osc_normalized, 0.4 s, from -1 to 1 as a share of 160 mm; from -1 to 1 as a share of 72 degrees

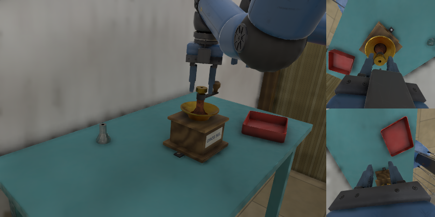R 561 -227 233, 0 0 -100, -97 -22 0, 44. L 510 -3 186, 0 0 -100, 72 69 0, 41. Base. Camera -11 501 391, 76 -55 -36, -57 -82 5

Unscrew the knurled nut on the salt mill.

[0.000, 0.000, 0.000, 0.000, 0.000, 0.000, 0.07, 0.005, -0.003, -0.003, 0.001, 0.000, -0.626, 0.13, 0.000, 0.000, 0.000]
